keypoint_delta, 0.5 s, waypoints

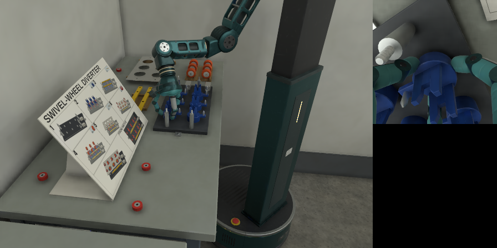R -64 591 988, -1 100 0, -39 -1 92, 43, tips 0 -29 152, 26 15 151, -26 15 151. Base. Camera 632, 0 55 84, 100 -1 0

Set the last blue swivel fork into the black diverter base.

R500506500502499496499499504t500499500i502501500m498501500 B500500500
